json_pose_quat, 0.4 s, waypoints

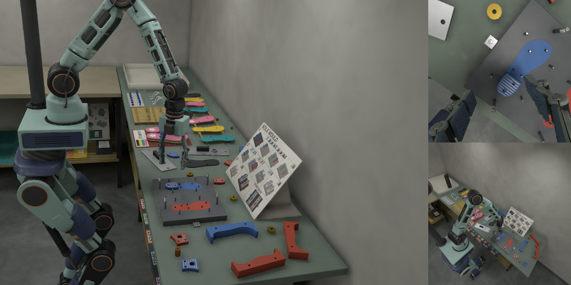R 405 -142 854, 0 0 -100, 82 -57 0, 77. Base. Camera 169 -1477 1559, 25 87 -41, 97 -24 8
{"arm": {"position": [0.405, -0.142, 0.854], "rotation": [0.002, -0.887, -0.462, -0.001], "gripper": 0.077}, "base": [0.000, 0.000, 0.000]}

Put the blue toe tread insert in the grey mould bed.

{"arm": {"position": [0.434, 0.005, 0.903], "rotation": [-0.001, -0.893, -0.450, -0.002]}}
